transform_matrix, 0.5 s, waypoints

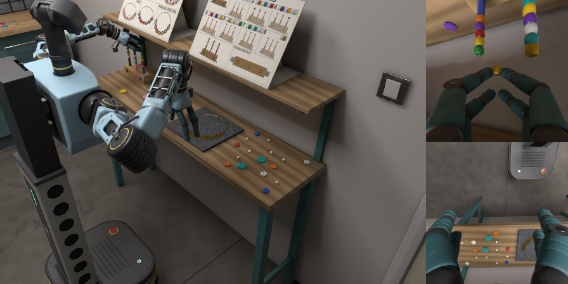R 251 -350 1072, 0 0 -100, 0 100 0, 112, tips 19 -66 131, 19 66 131, -19 66 131, -19 -66 131. L 638 498 994, 77 -33 -55, 40 92 0, 9, tips 18 13 131, 19 -13 131, -19 -10 130, -19 10 130. Base. Camera -314 -1143 1706, 54 61 -58, 75 -66 1
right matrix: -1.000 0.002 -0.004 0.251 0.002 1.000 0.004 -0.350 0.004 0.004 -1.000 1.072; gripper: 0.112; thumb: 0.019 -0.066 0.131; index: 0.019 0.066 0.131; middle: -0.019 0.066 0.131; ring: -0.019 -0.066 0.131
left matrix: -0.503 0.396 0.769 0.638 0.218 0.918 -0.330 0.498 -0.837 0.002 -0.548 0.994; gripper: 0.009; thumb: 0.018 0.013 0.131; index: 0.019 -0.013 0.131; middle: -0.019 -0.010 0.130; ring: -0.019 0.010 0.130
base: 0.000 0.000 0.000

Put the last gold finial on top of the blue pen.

right matrix: -1.000 0.002 -0.003 0.251 0.002 1.000 0.004 -0.350 0.003 0.004 -1.000 1.072
left matrix: -0.544 0.070 0.836 0.629 0.032 0.997 -0.063 0.480 -0.839 -0.007 -0.545 0.987; gripper: 0.000; thumb: 0.018 0.010 0.130; index: 0.019 -0.007 0.130
